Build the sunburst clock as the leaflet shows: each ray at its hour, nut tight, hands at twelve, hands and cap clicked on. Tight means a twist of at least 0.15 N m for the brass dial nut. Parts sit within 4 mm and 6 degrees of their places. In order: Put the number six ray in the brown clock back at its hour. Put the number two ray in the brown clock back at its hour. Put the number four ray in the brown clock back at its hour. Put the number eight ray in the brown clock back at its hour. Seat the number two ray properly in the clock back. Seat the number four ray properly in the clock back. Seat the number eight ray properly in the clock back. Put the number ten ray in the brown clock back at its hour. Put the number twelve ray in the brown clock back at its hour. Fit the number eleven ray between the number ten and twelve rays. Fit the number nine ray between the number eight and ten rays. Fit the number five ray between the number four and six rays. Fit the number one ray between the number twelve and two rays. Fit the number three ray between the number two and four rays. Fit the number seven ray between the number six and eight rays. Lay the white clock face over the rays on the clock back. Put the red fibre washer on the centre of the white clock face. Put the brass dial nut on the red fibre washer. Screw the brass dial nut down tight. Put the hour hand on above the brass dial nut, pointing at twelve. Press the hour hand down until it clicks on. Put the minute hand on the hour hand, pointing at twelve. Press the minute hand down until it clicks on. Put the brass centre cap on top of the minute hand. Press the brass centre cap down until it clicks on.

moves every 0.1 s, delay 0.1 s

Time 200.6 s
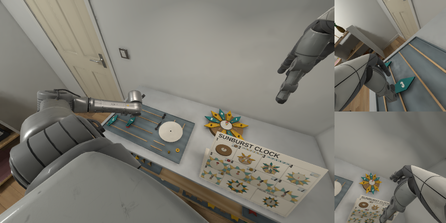C548 R562536310500600500561500579104t509490633i525612635m507613635r489613631e621488245 L426670390500600491593496462015t516472622i518427624m507453580r489457571e390582330 E538548

hold
hold
hold
hold
L501498497i500499500
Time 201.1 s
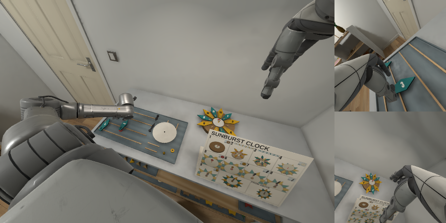C548 R558536312500600500557500582104t509490633i525612635m507613635r489613631e621489251 L419670386500600491594496467015t516472622i518427624m507453580r489457571e385582325 E535548

L502500496t499504500i499496500
L502512496t499507500i499493500
L501525497t499506500
L501525498
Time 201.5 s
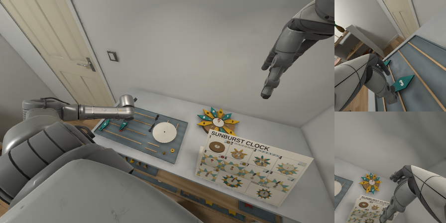C548 R558536312500600500557500582104t509490633i525612635m507613635r489613631e621489251 L419674385501600490594496467023t515476622i517422624m507453580r489457571e385584324 E535548

L500517499
L500507498
hold
hold
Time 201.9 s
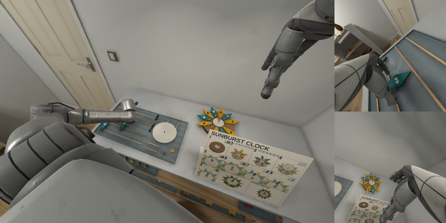C548 R558536312500600500557500582104t509490633i525612635m507613635r489613631e621489251 L419680385501600490594496467026t515478622i517420624m507453580r489457571e388589323 E535548

hold
L500506499501500501500
L500513499502500502500
L500514499502501503500
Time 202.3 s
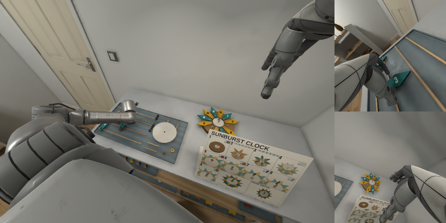C548 R558536312500600500557500582104t509490633i525612635m507613635r489613631e621489251 L419682385499600491594498467026t515478622i517420624m507453580r489457571e388590324 E535548

L500510498502501502500
L500504498502500501500
hold
hold
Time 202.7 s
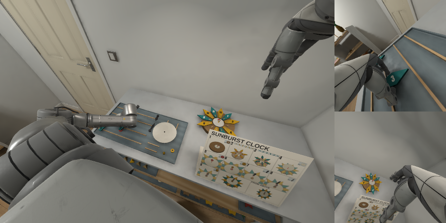C548 R558536312500600500557500582104t509490633i525612635m507613635r489613631e621489251 L419686385497600494594501466026t515478622i517420624m507453580r489457571e390594323 E535548

hold
Lt500498500i500502500
Lt501494500i501505500
hold
Lt501495500i501505500
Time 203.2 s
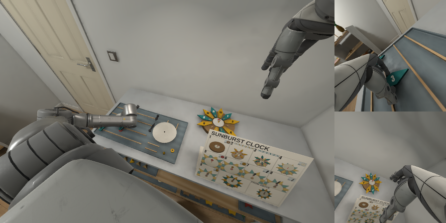C548 R558536312500600500557500582104t509490633i525612635m507613635r489613631e621489251 L419686385497600494594501466020t516475622i517424624m507453580r489457571e390594323 E535548

Lt500500499i500501500
L500499499t500497499i500504499m500500499r500500499
L500497499t500495499i500505498m500500496r500500497
L501488499t500495499
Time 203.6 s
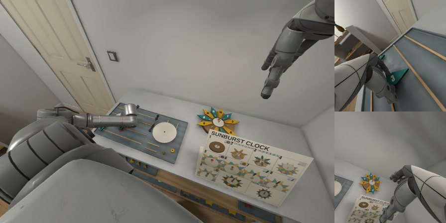C548 R558536312500600500557500582104t509490633i525612635m507613635r489613631e621489251 L419686385497600494594501466018t516473622i517425624m507453579r489457571e390594323 E535548

L501477499t500495499m500500497r500500497e494485505
L505460500500502500500t500495499i501505499m500500497r500500497e491476507
L511446502500506500500m500500497r500500497e490469509
L523444506500511500500m500500497r500500497e495470512
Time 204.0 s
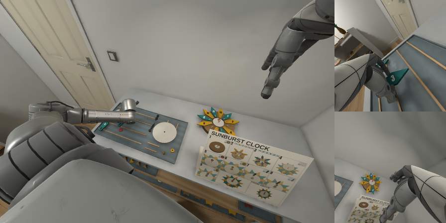C548 R558536312500600500557500582104t509490633i525612635m507613635r489613631e621489251 L421673385497600494593501464018t516473622i517426623m507453574r489457566e388588324 E535548

L534448510500517499500t500495499m500500497r500499497e501475515
L541451513501521499500e505480516
L544454513501523499500t500495499m500499498r500499498e508482517
L544453513500524499500
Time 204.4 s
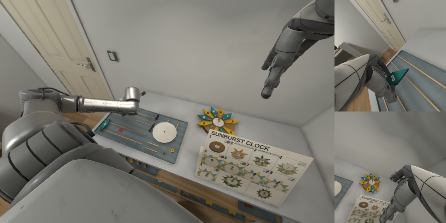C548 R558536312500600500557500582104t509490633i525612635m507613635r489613631e621489251 L436651391496600497580501441018t516473622i518426624m507453571r489456563e386576330 E535548

L541451512500523499500t500495499r500498499
L539449511501522498500
L537447511501522498500
L537447511500521498500
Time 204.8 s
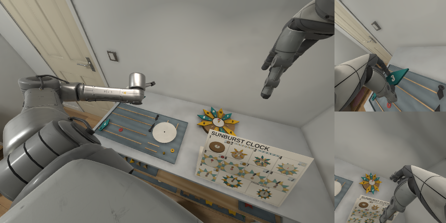C548 R558536312500600500557500582104t509490633i525612635m507613635r489613631e620488251 L454630397497600499555501417018t516473622i518426624m507452570r489454562e389567336 E535548

L537447511500520498500e512479515
L537451511500519498500
L535458510500517498500
L526477507501513498500
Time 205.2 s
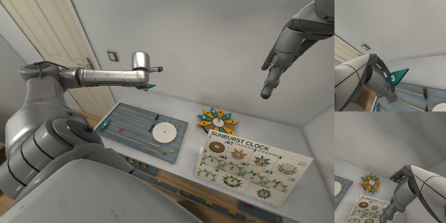C548 R558536312500600500557500582104t509490633i525612635m507613635r489613631e620488251 L470609402498600499528500404018t516473622i518426624m507452570r489454562e394559342 E535548

L516495504501508499500
L507502501500504499500
hold
hold
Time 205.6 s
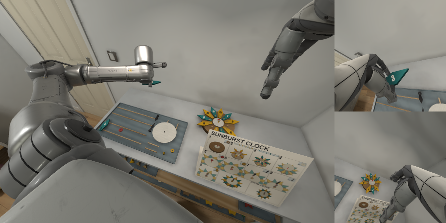C548 R558536312500600500557500582104t509490633i525612635m507613635r489613631e620488251 L476606404499600500518500402018t516473622i518426624m507452570r489454562e397559345 E535548

hold
B500499500
B502491500
B506477501
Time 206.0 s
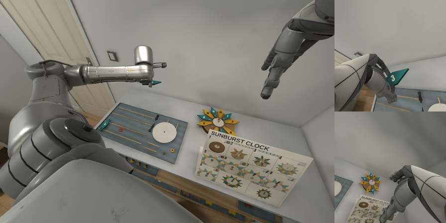C548 R558536312500600500557500582104t509490633i525612635m507613635r489613631e620488251 L476606404500600500518500402018t516473622i518426624m507452570r489454562e397559344 E535548

B509466502
B509465501
B507473500
hold
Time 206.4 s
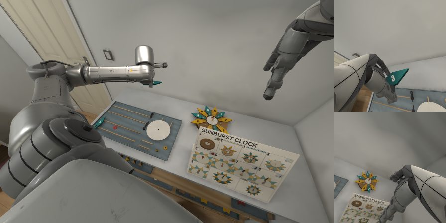C548 R559536312500600500557500582104t509490633i525612635m507613635r489613631e619489251 L476606404500600500518500402018t516473622i518426624m507452570r489454562e395560346 E535548

hold
hold
hold
hold
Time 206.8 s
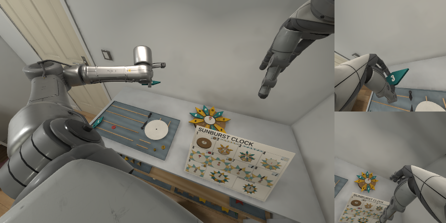C548 R557536312501600500557500582104t509490633i525612635m507613635r489613631e621488251 L475607404500600500518500402018t516473622i518426624m507452570r489454562e398559344 E535548

hold
hold
hold
hold
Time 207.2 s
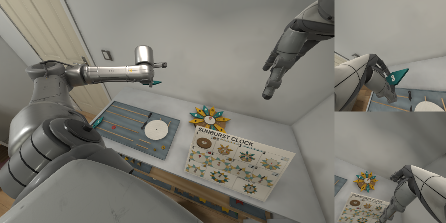C548 R558536312500600500557500582104t509490633i525612635m507613635r489613631e620489250 L476606404500600500518500402018t516473622i518426624m507452570r489454562e396559345 E535548

hold
R498499499 L498500499
R502503498 L502501498
R505508496e502510500 L504505497e503510502
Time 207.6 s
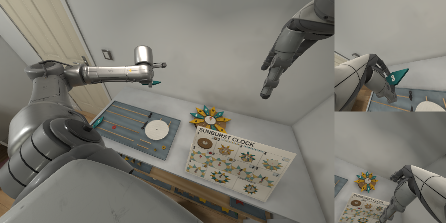C548 R558536312500600500557500582104t509490633i525612635m507613635r489613631e621488250 L476606404500600500518500402018t516473622i518426624m507452570r489454562e398559344 E535548

R504512497e500516500 L503511497e502516501
R501516498e499520501 L501516498e501520501
R498520499e499522502 L499520499e501522501
R497525499e500524503 L498525499e501525501
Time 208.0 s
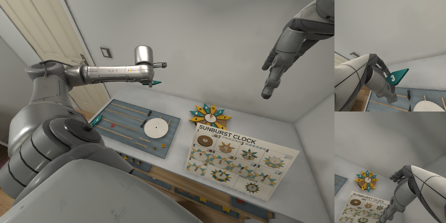C548 R558536312500600500557500582104t509490633i525612635m507613635r489613631e620487251 L476606404500600500518500402018t516473622i518426624m507452570r489454562e397558345 E535548

R499527498e502525503 L499526499e502527501
R501522497e502523501 L500521498e502524501
R502520497e501522501 L501520498e502523501
R501518497e500521501 L501518498e502522501
